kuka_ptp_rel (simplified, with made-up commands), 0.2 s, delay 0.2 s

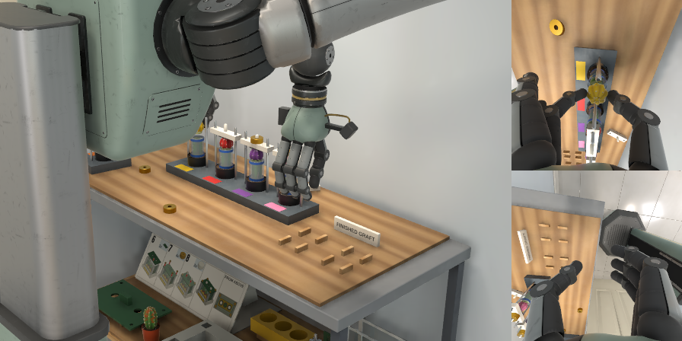R joints 110 31 -112 138 -70 5 2, 339 -128 1058, -4 -2 -100, -98 -21 4, 44, tips 0 -32 145, 23 29 146, 0 30 147, -23 29 146. L joints 101 49 -128 71 -66 17 -68, 575 466 979, -4 0 -100, 100 0 -4, 29, tips 0 25 145, 23 -89 140, 0 -22 146, -23 -87 141. Torso joints 854. Base. Camera -599 -998 1578, 64 68 -36, 73 -68 1

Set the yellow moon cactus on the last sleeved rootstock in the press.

L: PTP_REL {A1 -3.05, A2 0.49, A3 4.41, A4 -1.41, A5 -1.75, A6 -2.03, A7 -1.67}
L: GRIP(14.8)
